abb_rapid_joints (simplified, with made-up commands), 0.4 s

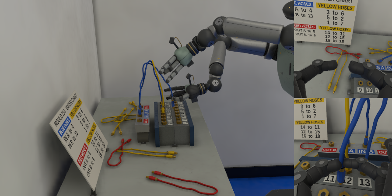R joints 104 10 -116 96 -33 -62 -123, 733 63 187, 96 17 -21, 17 -99 0, 0, tips 0 -11 129, 23 78 146, 0 7 131, -23 78 145. L joints 135 41 -121 84 -52 -3 -136, 778 300 381, 82 0 -58, 0 -100 1, 17, tips 0 18 129, 23 -100 131, 0 -16 130, -23 -100 131. Torso joints 622. Base. Camera 809 1773 726, 3 -95 -30, -100 -1 -5
T_ROB_R: MoveAbsJ [104.1,10.0,-115.8,95.5,-32.6,-62.5,-123.1], v10, fine, tool0;
T_ROB_R: g_MoveTo 0.3;
T_ROB_R: Set_thumb [0.0,-10.8,128.9];
T_ROB_R: Set_index [23.0,77.6,145.6];
T_ROB_R: Set_middle [0.0,7.2,131.4];
T_ROB_R: Set_ring [-23.0,77.8,145.3];
T_ROB_L: MoveAbsJ [135.3,40.8,-121.2,84.1,-51.9,-3.5,-135.6], v10, fine, tool0;
T_ROB_L: g_MoveTo 16.8;
T_ROB_L: Set_thumb [0.0,18.1,128.6];
T_ROB_L: Set_index [23.0,-100.3,131.3];
T_ROB_L: Set_middle [0.0,-16.4,130.3];
T_ROB_L: Set_ring [-23.0,-100.4,131.2];
Set_torso [621.9];
Set_base [0.0,0.0,0.0];

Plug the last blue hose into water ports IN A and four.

T_ROB_R: MoveAbsJ [103.7,10.8,-116.3,97.9,-32.8,-64.4,-122.5], v40, fine, tool0;
T_ROB_R: g_MoveTo 0.0;
T_ROB_R: Set_thumb [0.0,-2.5,123.8];
T_ROB_R: Set_index [23.0,77.1,145.8];
T_ROB_R: Set_middle [0.0,-7.8,121.3];
T_ROB_R: Set_ring [-23.0,77.0,145.2];
T_ROB_L: g_MoveTo 17.2;
T_ROB_L: Set_thumb [0.0,18.4,128.7];
T_ROB_L: Set_index [23.0,-103.6,128.0];
T_ROB_L: Set_middle [0.0,-15.8,130.1];
T_ROB_L: Set_ring [-23.0,-102.6,128.8];
Set_base [0.1,-0.2,0.0];
